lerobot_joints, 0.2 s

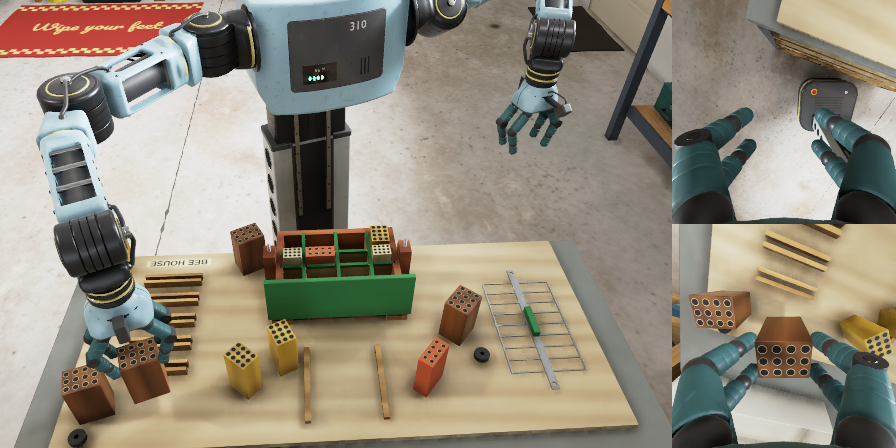R joints 87 65 -88 71 -91 88 95, 522 -467 1007, 1 0 -100, -3 100 0, 50, tips 19 -33 131, 19 33 131, -19 33 131, -19 -33 131. L joints 35 115 -38 141 -78 74 -55, 293 349 1039, 0 0 -100, 0 -100 0, 59, tips 19 38 131, 19 -38 131, -19 -38 131, -19 38 131. Torso joints 757. Base. Camera 1057 -367 1681, -69 27 -67, 36 93 0
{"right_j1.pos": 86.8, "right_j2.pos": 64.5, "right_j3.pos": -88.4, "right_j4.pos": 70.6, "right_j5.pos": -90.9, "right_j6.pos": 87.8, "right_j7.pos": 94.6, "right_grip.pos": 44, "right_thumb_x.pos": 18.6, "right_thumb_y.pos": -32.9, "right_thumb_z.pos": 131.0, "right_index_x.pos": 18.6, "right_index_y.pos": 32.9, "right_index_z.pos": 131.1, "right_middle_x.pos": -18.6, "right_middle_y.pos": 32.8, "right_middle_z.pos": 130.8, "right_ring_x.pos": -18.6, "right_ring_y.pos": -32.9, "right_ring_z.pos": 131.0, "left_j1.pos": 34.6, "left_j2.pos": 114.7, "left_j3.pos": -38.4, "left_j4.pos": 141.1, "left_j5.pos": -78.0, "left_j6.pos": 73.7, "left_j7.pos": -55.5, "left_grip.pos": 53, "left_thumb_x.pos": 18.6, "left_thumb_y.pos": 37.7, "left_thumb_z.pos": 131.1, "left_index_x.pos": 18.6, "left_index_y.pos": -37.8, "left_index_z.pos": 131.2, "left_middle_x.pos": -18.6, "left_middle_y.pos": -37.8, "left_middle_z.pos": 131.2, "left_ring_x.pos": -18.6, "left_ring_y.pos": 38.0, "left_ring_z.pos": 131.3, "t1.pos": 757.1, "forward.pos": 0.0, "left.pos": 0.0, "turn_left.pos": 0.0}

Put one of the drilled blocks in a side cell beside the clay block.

{"right_j1.pos": 94.9, "right_j2.pos": 65.2, "right_j3.pos": -87.3, "right_j4.pos": 75.1, "right_j5.pos": -89.5, "right_j6.pos": 96.9, "right_j7.pos": 81.6, "right_grip.pos": 31, "right_thumb_x.pos": 18.6, "right_thumb_y.pos": -28.7, "right_thumb_z.pos": 130.7, "right_index_x.pos": 18.6, "right_index_y.pos": 26.3, "right_index_z.pos": 130.1, "right_middle_x.pos": -18.6, "right_middle_y.pos": 27.2, "right_middle_z.pos": 129.7, "right_ring_x.pos": -18.6, "right_ring_y.pos": -27.1, "right_ring_z.pos": 129.9, "left_j1.pos": 34.7, "left_j2.pos": 114.8, "left_j3.pos": -38.4, "left_j4.pos": 141.1, "left_j5.pos": -77.8, "left_j6.pos": 73.8, "left_j7.pos": -55.6, "left_grip.pos": 54, "left_thumb_x.pos": 18.6, "left_thumb_y.pos": 37.9, "left_thumb_z.pos": 131.1, "left_index_x.pos": 18.6, "left_index_y.pos": -38.4, "left_index_z.pos": 131.3, "left_middle_x.pos": -18.6, "left_middle_y.pos": -38.4, "left_middle_z.pos": 131.3, "left_ring_x.pos": -18.6, "left_ring_y.pos": 38.4, "left_ring_z.pos": 131.3, "t1.pos": 756.0, "forward.pos": 0.1, "left.pos": 0.1, "turn_left.pos": 0.0}
